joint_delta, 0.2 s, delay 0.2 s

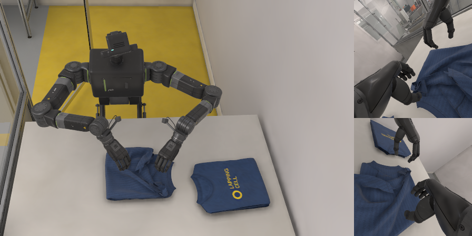R joints 103 24 -79 91 78 -65 23, 570 20 933, 3 4 -100, 69 72 5, 50, tips 15 14 124, 21 79 125, 4 79 125, -13 79 122, -27 82 109. L joints 100 57 -76 96 93 -52 -3, 600 212 941, 18 -15 -97, -73 65 -23, 50, tips 15 -14 125, 21 -79 125, 4 -79 125, -13 -79 122, -28 -82 109. Torso joints 169. Base. Camera 1600 71 2465, -64 12 -76, 9 99 8

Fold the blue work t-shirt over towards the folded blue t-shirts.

R473529526409611523249500t500500500i500500500m500500500r500500500l500500500 L529460471537506472529501t500500500i500500500m500500500r500500500l500500500 B500500500
